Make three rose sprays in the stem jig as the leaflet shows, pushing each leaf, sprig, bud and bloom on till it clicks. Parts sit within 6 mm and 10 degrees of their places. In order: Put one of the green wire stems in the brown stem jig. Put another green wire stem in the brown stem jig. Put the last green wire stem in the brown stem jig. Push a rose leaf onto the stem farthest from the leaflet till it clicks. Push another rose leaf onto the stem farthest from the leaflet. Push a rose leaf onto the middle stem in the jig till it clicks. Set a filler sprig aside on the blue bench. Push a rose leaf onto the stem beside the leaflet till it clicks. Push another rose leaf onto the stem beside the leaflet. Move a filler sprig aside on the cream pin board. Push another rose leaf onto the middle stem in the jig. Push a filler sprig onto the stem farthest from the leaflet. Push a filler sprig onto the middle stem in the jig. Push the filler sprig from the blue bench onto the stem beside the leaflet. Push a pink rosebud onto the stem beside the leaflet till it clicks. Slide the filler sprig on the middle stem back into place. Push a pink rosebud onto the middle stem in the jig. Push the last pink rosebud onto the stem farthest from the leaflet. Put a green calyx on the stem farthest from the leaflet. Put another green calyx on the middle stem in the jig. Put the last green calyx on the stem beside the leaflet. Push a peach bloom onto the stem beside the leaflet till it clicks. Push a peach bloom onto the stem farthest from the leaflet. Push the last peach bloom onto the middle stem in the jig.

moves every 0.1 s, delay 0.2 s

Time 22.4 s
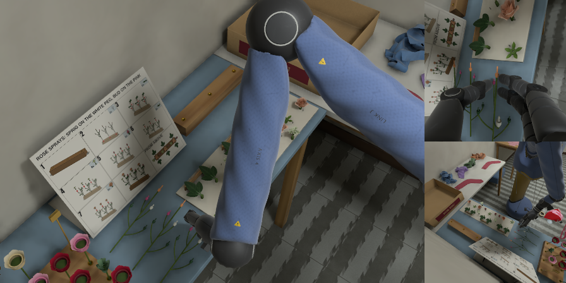C552 R492781395469579553574555462008t500483676i515514678m485514678e532624409

Rt500504500i500495500m500495500
Rt500504500i500496500m500495500
Rt500502499i500499499m500498499
Rt500504498i500497498m500496498
Rt500506496i500496497m500495497
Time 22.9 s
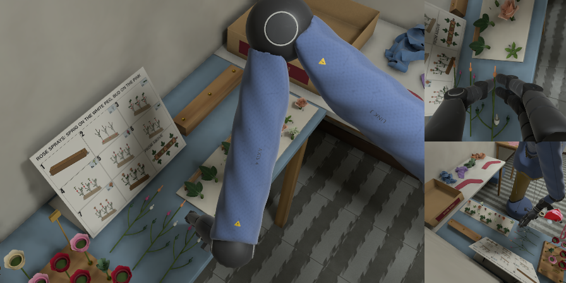C552 R493781395469579553574555462000t500487677i515509679m485510679e532624409

Rt500506497
Rt500507498i500495499m500495498
hold
R501497499i500495499
R501496499t500506497i500495498m500494498
R501493499
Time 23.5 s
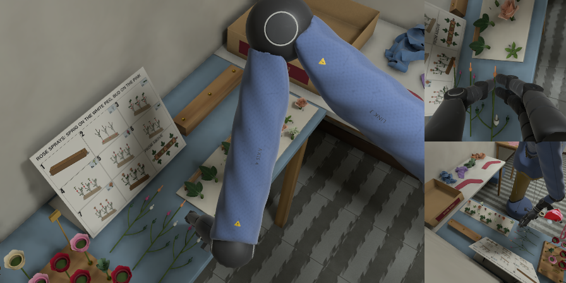C552 R492781395469579553574555462000t500488677i515509678m485509678e532624409

R501489499
R502484499
R502481499
R501481499
R501484500
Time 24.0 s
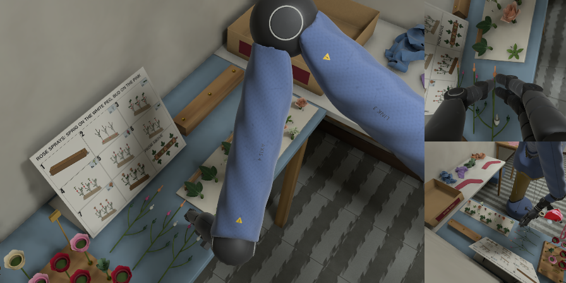C552 R493776395469579553574555462000t500488676i515508678m485509678e536619411

R501489500
hold
R501498499
hold
hold
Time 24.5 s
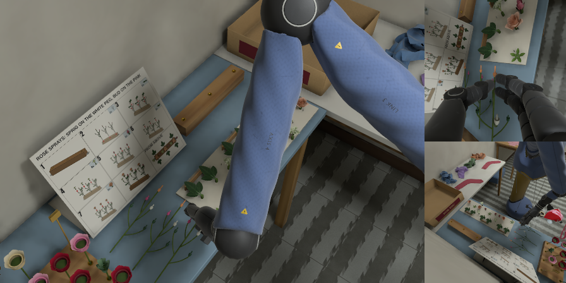C552 R492771395469579553574555462000t500488676i515508678m485509678e538617412

hold
R503495506
R506490515
R510483529
R513479538
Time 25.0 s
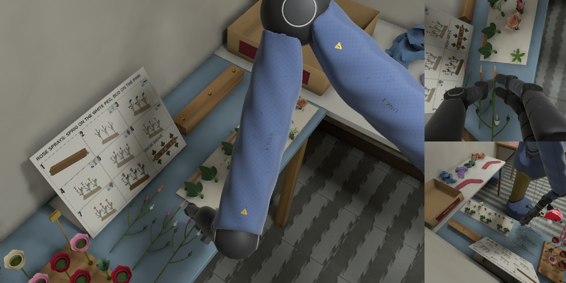C552 R493769398469579553574555462000t500488676i515508678m485509678e541616415

R513478540e541491539
R512479538e540490532
R511479536
R512481536501500499500
R512481537502499498500
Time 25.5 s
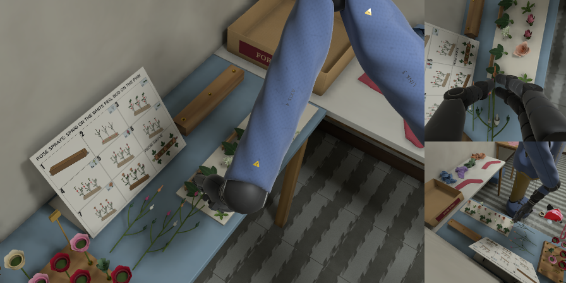C552 R498760416468579552574555462000t500488676i515508678m485509678e563612436

R513480540504497496500
R513478543507495494500
R514477545509493492500
R514478545511492490500e523486501
R514479545513491490500e516485497
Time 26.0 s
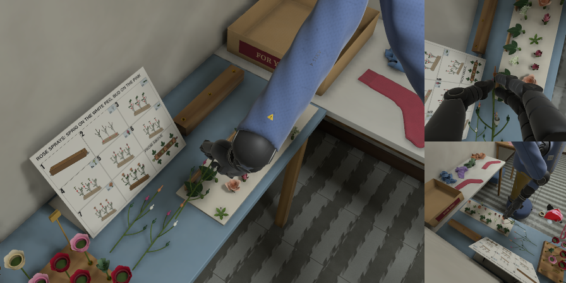C552 R504750438471578556580552470000t500488676i515508678m485509678e583608448

R514480545514490490500e513487496
R514481545515490491500
R514483545515490492500
R515483546515490493500
R516484546516490493500
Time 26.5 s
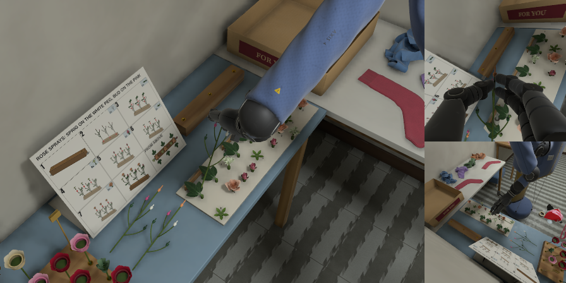C552 R510740465472567569592540499000t500488676i515508678m485509678e593600446

R516485547517490494500
R516486548518489495500
R516487548518489496500
R516489547517489497500e516501507
R515491545516490499500e517502507
